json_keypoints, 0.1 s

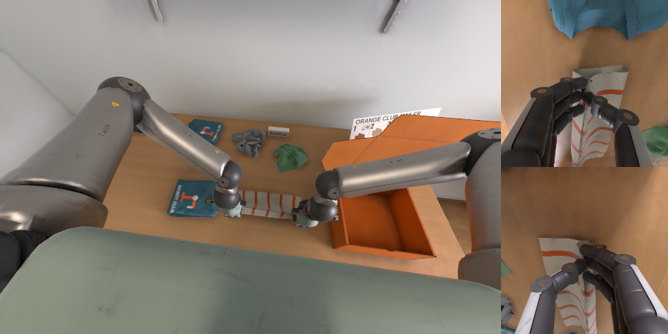R 348 -167 884, 19 0 -98, -98 -1 -19, 0, tips 0 -6 143, 23 2 144, 0 9 147, -23 3 145. L 352 104 883, 20 0 -98, 98 0 20, 0, tips 0 6 143, 23 -5 145, 0 -10 147, -23 -5 145. Base. Head 7 57. Camera 125 8 1565, 53 7 -84, 13 -99 0
{"right": {"points": [325.2, -167.2, 1001.5, 358.2, -166.5, 885.7, 338.6, -166.7, 881.8], "thumb": [0.0, -6.1, 142.8], "index": [23.0, 2.4, 144.1], "middle": [0.0, 9.2, 146.9], "ring": [-23.0, 2.7, 144.7]}, "left": {"points": [327.9, 104.2, 1001.0, 361.5, 104.4, 885.4, 341.9, 104.3, 881.4], "thumb": [0.0, 6.3, 142.5], "index": [23.0, -5.1, 144.5], "middle": [0.0, -10.3, 146.6], "ring": [-23.0, -5.4, 145.3]}, "base": [0.0, 0.0, 0.000], "head": [0.129, 0.999]}

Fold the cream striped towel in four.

{"right": {"points": [296.0, -166.6, 981.9, 333.3, -166.4, 867.4, 313.5, -166.5, 862.8], "thumb": [0.0, -1.5, 140.7], "index": [23.0, 2.5, 144.1], "middle": [0.0, 2.2, 143.9], "ring": [-23.0, 1.7, 144.3]}, "left": {"points": [299.9, 104.2, 981.6, 337.6, 104.9, 867.2, 317.7, 104.8, 862.5], "thumb": [0.0, 1.9, 140.6], "index": [23.0, -4.9, 144.5], "middle": [0.0, -4.3, 144.4], "ring": [-23.0, -5.2, 144.4]}, "base": [0.0, 0.1, 0.000], "head": [0.130, 0.998]}
